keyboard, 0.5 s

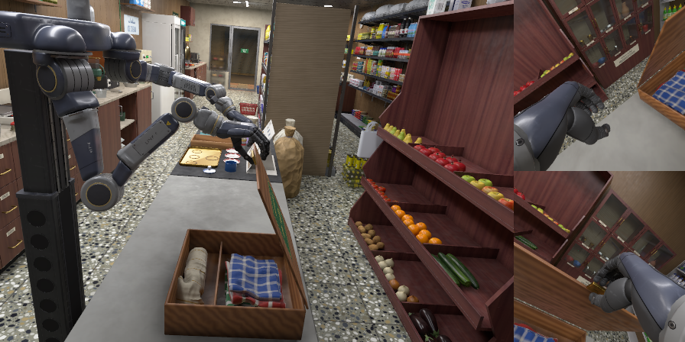R 26 296 958, 51 86 2, 86 -51 3, 21, tips 15 29 125, 21 64 126, 4 65 126, -13 65 121, -28 67 109. L -23 372 1372, 12 96 -24, -96 17 23, 30, tips 15 -25 124, 21 -69 125, 4 -69 125, -12 -70 122, -27 -72 109. Base. Camera 745, 3 33 94, 100 -8 0

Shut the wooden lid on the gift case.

R> a52 f27 s2 l5 x1 thumb 0 0 -1
